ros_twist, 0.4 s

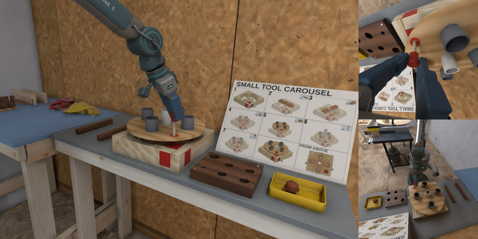R 677 -146 990, 46 -10 -88, 43 90 12, 23. Camera 102 -562 1182, 79 55 -28, 58 -82 4

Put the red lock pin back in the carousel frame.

twist: {linear: {x: 0.000, y: -0.002, z: -0.061}, angular: {x: 0.00, y: 0.00, z: 0.00}}
gripper: {position: 0.000}
